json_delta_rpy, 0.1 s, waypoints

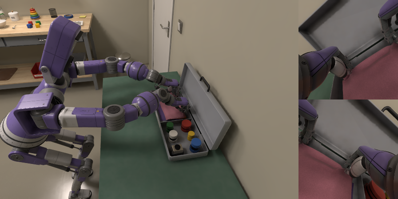R 803 -82 841, 31 0 -95, 95 0 31, 0, tips 15 40 123, 24 53 125, 6 55 124, -10 43 56. L 805 88 840, 32 0 -95, -95 0 -32, 0, tips 15 -41 123, 23 -52 125, 6 -51 124, -10 -43 56. Base. Camera 456 -856 1613, 13 76 -64, 99 -17 0

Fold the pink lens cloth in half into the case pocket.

{"right": {"position": {"x": 3.8, "y": -0.2, "z": 0.6}, "rotation": {"roll": 0.2, "pitch": -2.9, "yaw": 0.0}, "thumb": {"thumb_x": 1.3, "thumb_y": 6.8, "thumb_z": -2.2}, "index": {"index_x": -1.1, "index_y": -4.8, "index_z": -2.4}, "middle": {"middle_x": 0.6, "middle_y": -1.7, "middle_z": -1.6}, "ring": {"ring_x": 0.1, "ring_y": -0.8, "ring_z": 0.5}}, "left": {"position": {"x": 3.7, "y": 0.2, "z": 0.5}, "rotation": {"roll": -0.2, "pitch": -2.7, "yaw": 0.1}, "thumb": {"thumb_x": 1.1, "thumb_y": -7.5, "thumb_z": -2.7}, "index": {"index_x": -1.3, "index_y": 5.2, "index_z": -2.0}, "middle": {"middle_x": 0.7, "middle_y": 1.7, "middle_z": -1.2}, "ring": {"ring_x": 0.0, "ring_y": -0.3, "ring_z": 0.4}}, "base": {"forward": 0.4, "left": -0.4, "turn_left": 0.0}}
